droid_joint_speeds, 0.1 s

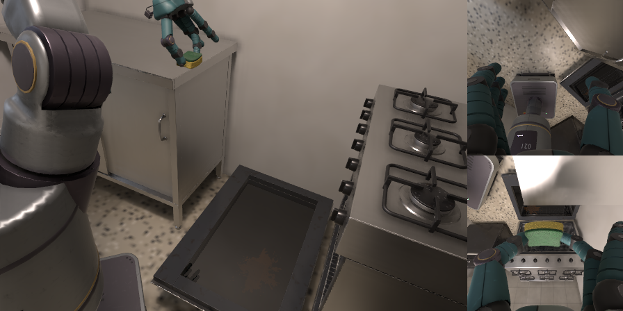R joints -30 59 -83 90 20 66 2, 583 -551 987, -29 -29 -91, 71 -71 0, 74, tips 0 -55 232, 37 158 212, 0 47 235, -37 160 211. L joints -39 52 -15 95 -8 44 124, 640 -127 853, 0 0 -100, 0 -100 0, 202, tips 0 120 232, 37 -117 234, 0 -117 234, -37 -117 234. Torso joints 18. Camera -567 -277 1386, 74 -32 -58, -34 -94 8

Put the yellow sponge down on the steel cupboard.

[0.22, 0.16, 0.33, -0.66, -0.04, 0.35, 0.39, 0.71, 0.000, 0.000, 0.000, 0.000, 0.000, 0.000, 0.000, 0.000, 0.000, 0.000, 0.000, 0.000, 0.00, 0.00, 0.00, 0.00, 0.00, -0.01, 0.00, 0.00, 0.000, 0.000, 0.000, 0.000, 0.000, 0.000, 0.000, 0.000, 0.000, 0.000, 0.000, 0.000, 0.004]
